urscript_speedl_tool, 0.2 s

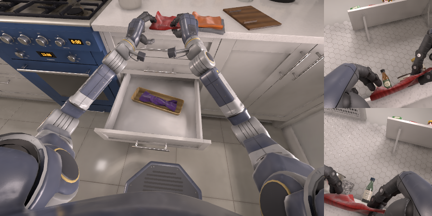R 54 255 578, -38 40 83, 8 -89 46, 0, tips 16 37 125, 25 50 125, 9 52 126, -10 40 59, -21 40 53. L -42 278 587, 57 41 71, -5 88 -47, 60, tips 15 -9 124, 24 -85 125, 6 -85 125, -10 -40 67, -22 -40 60. Base. Head 6 57. Camera 703, 0 84 54, 100 0 0

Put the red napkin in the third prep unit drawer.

speedl(in_tool([0.004, -0.014, -0.019, 0.02, 0.08, -0.03]), a=5) # right
rq_move(255) # right
set_thumb([0.000, 0.000, 0.000]) # right
set_index([0.000, 0.000, 0.000]) # right
set_middle([0.000, 0.000, 0.000]) # right
set_ring([0.000, 0.004, -0.008]) # right
set_little([-0.002, 0.004, -0.006]) # right
speedl(in_tool([0.000, 0.000, 0.000, 0.00, 0.00, 0.00]), a=5) # left
rq_move(94) # left
set_thumb([0.000, 0.000, 0.000]) # left
set_index([0.000, 0.000, 0.000]) # left
set_middle([0.000, 0.000, 0.000]) # left
set_ring([0.000, 0.000, 0.000]) # left
set_little([0.000, 0.000, 0.000]) # left
set_base([0.000, 0.000, 0.00])
set_head([0.00, 0.00])
